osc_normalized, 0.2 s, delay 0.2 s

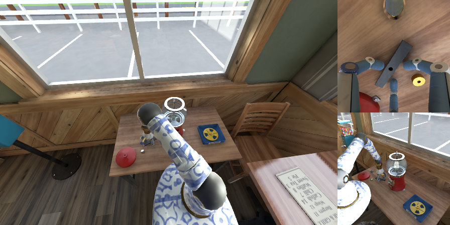R 488 244 7, -1 1 -100, 88 48 0, 45, tips 0 -31 133, 26 15 133, -27 16 133. Base. Head -7 49. Camera 18 142 883, 66 -8 -75, -12 -99 0

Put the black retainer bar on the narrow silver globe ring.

[0.001, -0.003, -0.002, 0.000, 0.000, 0.000, 0.37, 0.000, 0.007, -0.002, -0.012, -0.007, -0.002, 0.007, -0.007, 0.000, 0.000, 0.000, 0.000, 0.000, 0.000]
